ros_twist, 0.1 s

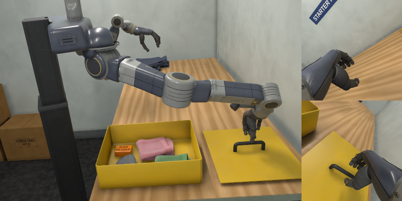R 570 -403 81, 0 0 -100, 35 94 0, 41, tips 15 19 125, 21 75 126, 4 75 125, -13 75 122, -28 77 109. L 449 285 330, 33 -8 -94, -91 24 -34, 46, tips 15 -16 124, 21 -77 126, 4 -78 126, -13 -78 121, -28 -80 109. Base. Camera -75 -1170 639, 29 88 -38, 93 -35 -8

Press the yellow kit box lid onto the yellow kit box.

right_twist: {linear: {x: 0.006, y: -0.004, z: -0.045}, angular: {x: 0.00, y: 0.00, z: 0.00}}
right_gripper: {position: 0.039}
right_thumb: {thumb_x: 0.001, thumb_y: 0.036, thumb_z: -0.005}
right_index: {index_x: -0.001, index_y: -0.027, index_z: -0.005}
right_middle: {middle_x: 0.000, middle_y: 0.000, middle_z: 0.000}
right_ring: {ring_x: 0.000, ring_y: -0.009, ring_z: 0.000}
right_little: {little_x: 0.000, little_y: -0.009, little_z: 0.000}
left_twist: {linear: {x: 0.000, y: 0.000, z: 0.000}, angular: {x: 0.00, y: 0.00, z: 0.00}}
left_gripper: {position: 0.046}
left_thumb: {thumb_x: 0.000, thumb_y: 0.000, thumb_z: 0.000}
left_index: {index_x: 0.000, index_y: 0.000, index_z: 0.000}
left_middle: {middle_x: 0.000, middle_y: 0.000, middle_z: 0.000}
left_ring: {ring_x: 0.000, ring_y: 0.000, ring_z: 0.000}
left_little: {little_x: 0.000, little_y: 0.000, little_z: 0.000}
cmd_vel: {linear: {x: 0.000, y: 0.000}, angular: {z: 0.00}}
